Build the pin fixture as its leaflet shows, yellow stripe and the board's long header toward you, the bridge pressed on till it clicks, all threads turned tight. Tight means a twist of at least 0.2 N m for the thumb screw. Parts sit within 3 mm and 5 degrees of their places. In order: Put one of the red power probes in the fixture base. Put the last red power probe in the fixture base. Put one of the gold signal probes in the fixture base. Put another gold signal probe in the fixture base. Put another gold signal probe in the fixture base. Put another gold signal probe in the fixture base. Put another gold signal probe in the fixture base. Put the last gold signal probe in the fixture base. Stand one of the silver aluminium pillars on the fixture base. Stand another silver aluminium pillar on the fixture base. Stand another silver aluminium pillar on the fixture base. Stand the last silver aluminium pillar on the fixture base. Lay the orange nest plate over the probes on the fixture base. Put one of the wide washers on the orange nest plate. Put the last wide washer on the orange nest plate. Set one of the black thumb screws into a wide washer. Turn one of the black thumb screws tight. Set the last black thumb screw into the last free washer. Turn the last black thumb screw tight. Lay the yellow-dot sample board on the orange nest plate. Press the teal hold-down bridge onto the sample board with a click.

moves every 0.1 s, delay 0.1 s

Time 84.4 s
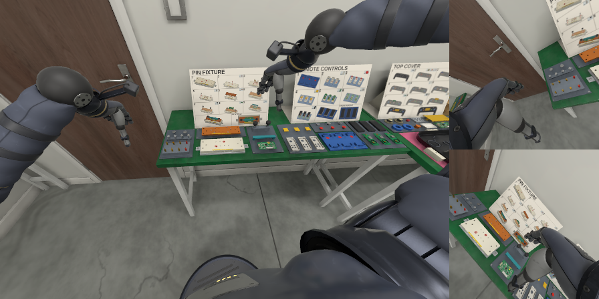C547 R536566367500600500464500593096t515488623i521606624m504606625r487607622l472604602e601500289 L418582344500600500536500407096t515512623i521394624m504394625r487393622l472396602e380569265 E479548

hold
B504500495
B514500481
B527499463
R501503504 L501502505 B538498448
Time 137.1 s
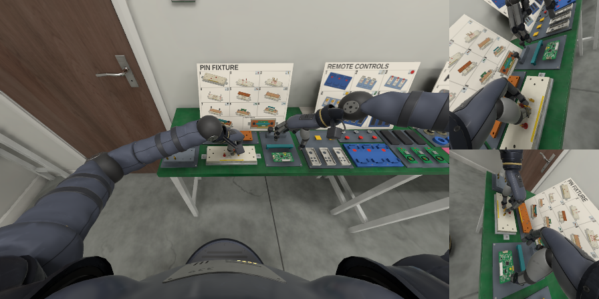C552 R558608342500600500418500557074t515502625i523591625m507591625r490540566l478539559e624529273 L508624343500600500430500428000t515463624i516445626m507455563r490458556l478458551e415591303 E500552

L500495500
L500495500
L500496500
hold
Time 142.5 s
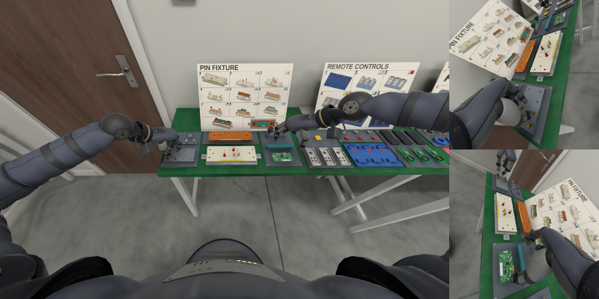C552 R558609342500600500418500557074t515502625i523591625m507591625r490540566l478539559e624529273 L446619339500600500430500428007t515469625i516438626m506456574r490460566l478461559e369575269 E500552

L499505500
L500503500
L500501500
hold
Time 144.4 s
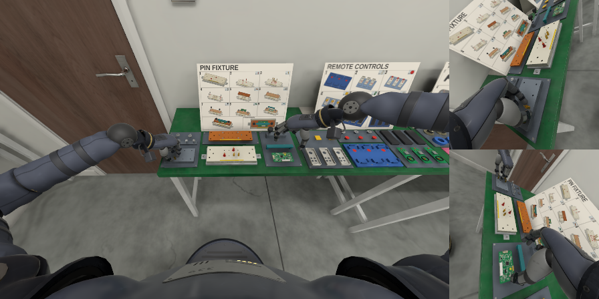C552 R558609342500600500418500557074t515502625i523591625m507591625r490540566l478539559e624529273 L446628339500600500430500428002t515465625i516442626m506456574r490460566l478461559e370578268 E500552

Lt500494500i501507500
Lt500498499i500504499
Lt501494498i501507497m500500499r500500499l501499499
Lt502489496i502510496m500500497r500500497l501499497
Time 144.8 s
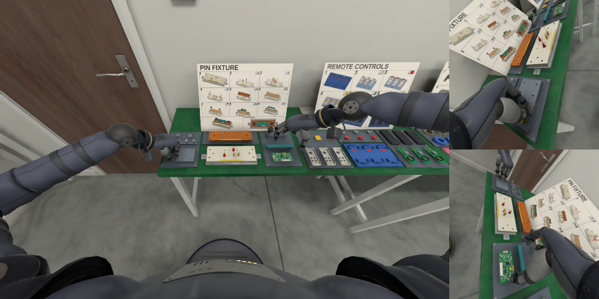C552 R558609342500600500418500557074t515502625i523591625m507591625r490540566l478539559e624529273 L446628339500600500430500428000t515465625i516446626m506456574r490460566l479461559e370578268 E500552

Lt502487495i502508496
Lm500500497r500500497l501500497
L499499499t501488496i501509496m500500497r500500497l501500498
L500495500t501491497m500500497l500500498
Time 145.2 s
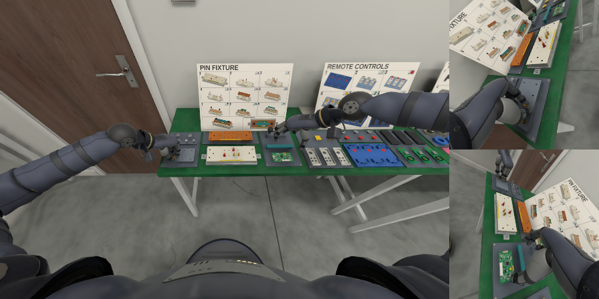C552 R558609342500600500418500557074t515502625i523591625m507591625r490540566l478539559e624529273 L445628339500600500430500428000t515462624i516444626m506456569r490460561l479461555e370578268 E500552

L500490500m500500497r500500497l500500498
L501482500e498490503
L502475500m500500497r500499497l500499498
L509475500
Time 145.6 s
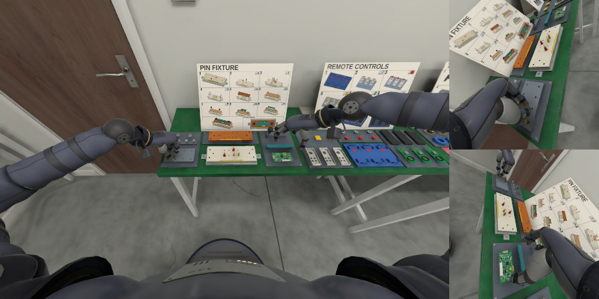C552 R558609342500600500418500557074t515502625i523591625m507591625r490540566l478539559e624529273 L446621339500600500430500428000t515462624i516445626m506456567r490459559l479460553e369575269 E500552

L519480501i502511496m500500497r500499498l500499498
L531488503500501500500
L541495503
L548499503m500499498r500499499l500499499
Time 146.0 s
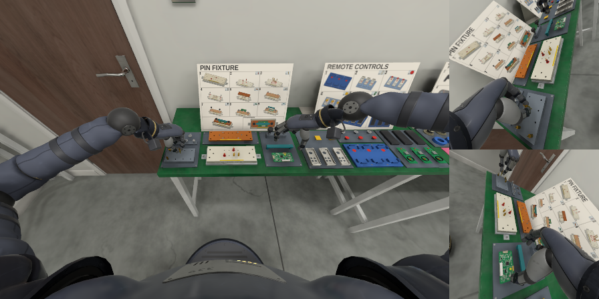C552 R558609342500600500418500557074t515502625i523591625m507591625r490540566l478539559e624529273 L458615340500600500430500429000t515463624i516445626m506456564r490459557l478459551e375578278 E500552

L551500503
L552500503
L552500503
L551499503
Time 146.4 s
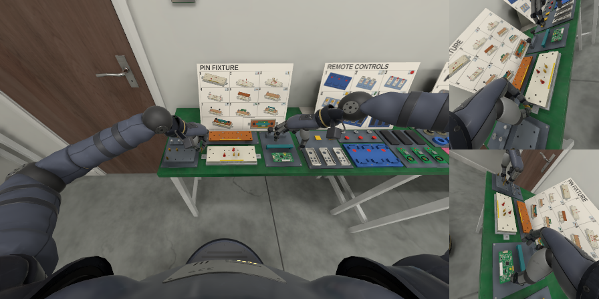C552 R558609342500600500418500557074t515502625i523591625m507591625r490540566l478539559e624529273 L480615341500600500430500429000t515463624i516445626m506455562r490458556l478458551e391584293 E500552

L549500503
L543501503
L535504502e530503516
L523509501e519503508
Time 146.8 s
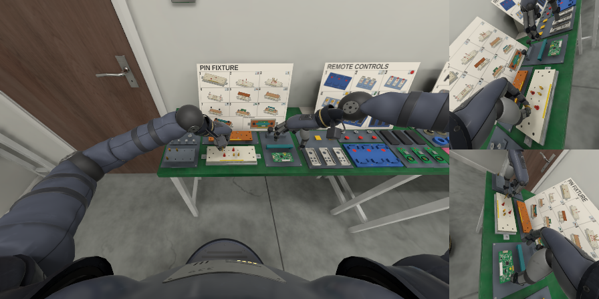C552 R558609342500600500418500557074t515502625i523591625m507591625r490540566l478539559e623529273 L499616343500600499430499429000t515463624i516445626m506455562r490458556l478458551e407587302 E500552

L513514500
L505513500
L501510500
L500506500
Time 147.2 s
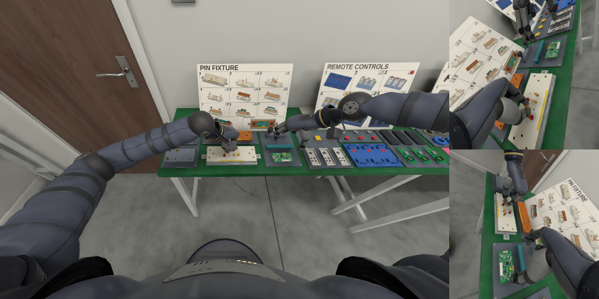C552 R558609342500600500418500557074t515502625i523591625m507591625r490540566l478539559e624529273 L503621343500600500430500429000t515463624i516445626m506455562r490458556l478458551e410589302 E500552

hold
Lt503491498r499499499
L499500500
hold
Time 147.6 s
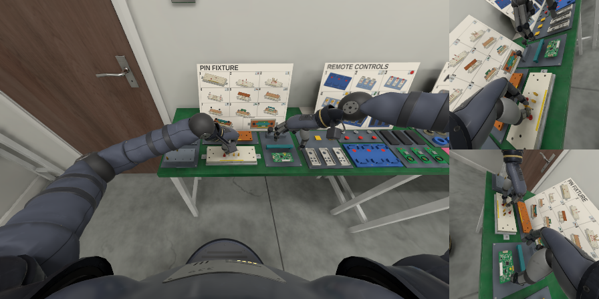C552 R558609342500600500418500557074t515502625i523591625m507591625r490540566l478539559e624529273 L502622343500600500430500429000t516463624i516445626m506455562r490457556l478458551e410590302 E500552

hold
hold
L500503499503500499500
L499505499504500498500
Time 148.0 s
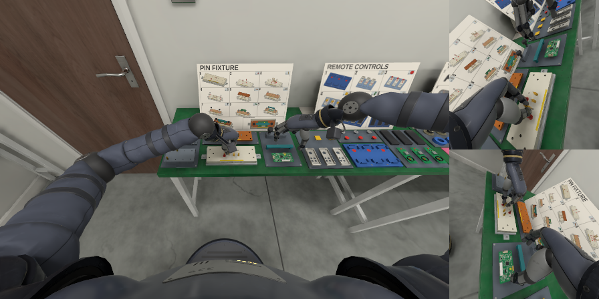C552 R558609342500600500418500557074t515502625i523591625m507591625r490540566l478539559e624529273 L502623343501600502430502429000t516463625i516445626m506455562r489457556l478458551e409590302 E500552

L499505500503500499500
L499504501
L500504500
L500504500
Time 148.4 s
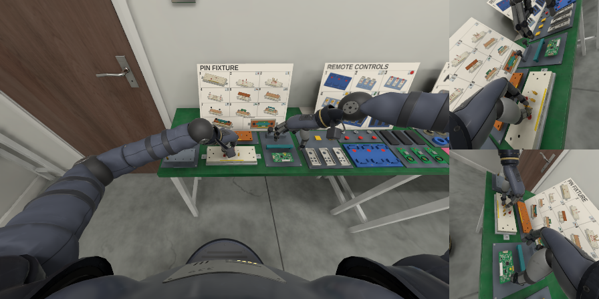C552 R558609342500600500418500557074t515502625i523591625m507591625r490540566l478539559e624529273 L502625343502600504430504429000t516463625i516445626m506455562r489457556l478458551e408592300 E500552

hold
hold
Lt501490497
hold
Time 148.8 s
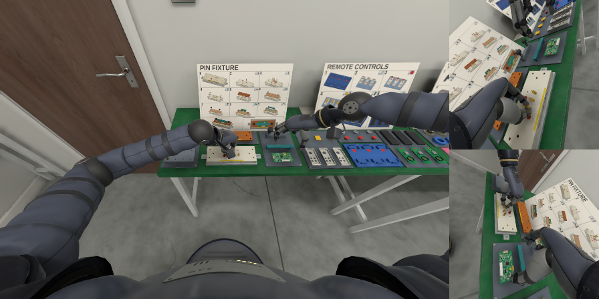C552 R558609342500600500418500557074t515502625i523591625m507591625r490540566l478539559e624529273 L502625343501600504430504429000t516463625i516445626m506455562r489457556l478458551e408592300 E500552

hold
L500502500
L500504500
L500506499
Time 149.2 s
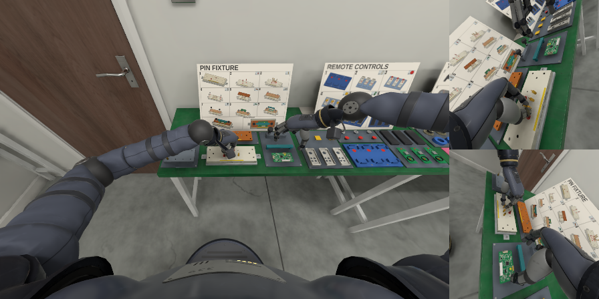C552 R558609342500600500418500557074t515502625i523591625m507591625r490540566l478539559e624529273 L502626343501600504430504429000t516463625i516445626m506455562r489457556l478458551e408592300 E500552

L500506499
hold
Lt501493497i501508497
Lt500498499i500503499
